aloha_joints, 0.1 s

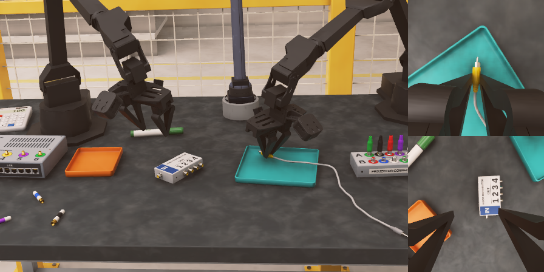R joints 33 8 104 16 72 69, 341 -222 909, -18 19 -96, 67 75 2, 66. L joints 55 35 78 14 67 87, 308 34 821, -18 -14 -97, -61 79 0, 9. Camera 1511 -137 1389, -92 2 -39, 4 100 -4
[0.962, 0.616, 1.364, 0.247, 1.161, 1.515, 0.14, 0.581, 0.144, 1.807, 0.280, 1.252, 1.210, 1.00]

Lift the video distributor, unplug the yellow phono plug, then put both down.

[0.962, 0.616, 1.367, 0.247, 1.158, 1.514, 0.07, 0.578, 0.101, 1.820, 0.277, 1.282, 1.213, 1.00]
